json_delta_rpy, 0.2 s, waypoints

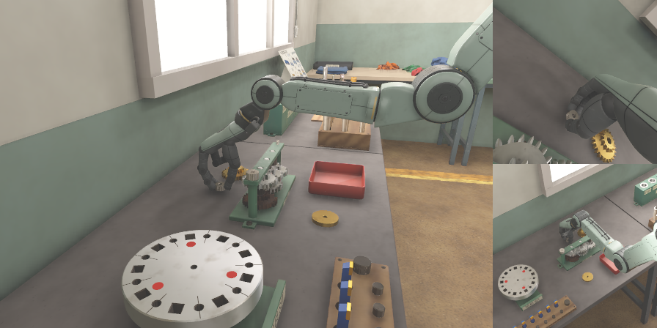R 755 32 26, -1 0 -100, 100 4 -1, 18, tips 20 36 148, 31 72 150, 8 74 150, -14 52 68. Base. Camera 417 767 395, 32 -87 -37, -94 -34 -1

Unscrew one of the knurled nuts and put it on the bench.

{"arm": {"position": {"x": 0.0, "y": -0.8, "z": -4.4}, "rotation": {"roll": 0.0, "pitch": -0.3, "yaw": 0.0}, "grip": 0.03, "thumb": {"thumb_x": 1.0, "thumb_y": 12.0, "thumb_z": -3.0}, "index": {"index_x": -1.2, "index_y": -6.3, "index_z": -1.9}, "middle": {"middle_x": -0.3, "middle_y": -6.1, "middle_z": -3.1}, "ring": {"ring_x": 0.0, "ring_y": -0.1, "ring_z": 0.3}}, "base": {"forward": 0.1, "left": 0.0, "turn_left": 0.0}}
